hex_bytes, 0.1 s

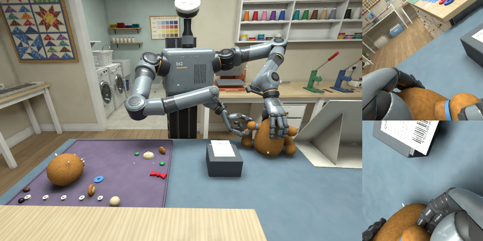R 301 357 709, 94 0 -33, -12 94 -33, 32, tips 16 21 123, 26 70 124, 6 69 124, -14 43 56. L 370 358 675, -3 100 -3, -6 3 100, 94, tips 7 7 122, 29 -101 125, 6 -107 124, -18 -102 121. Base. Camera 469, -1 42 91, 100 2 0

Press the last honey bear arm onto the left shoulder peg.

8078047D7800800800D168008008008008008008008008008008008008008008008008008002C6800800800800800800800800800800800800800800800
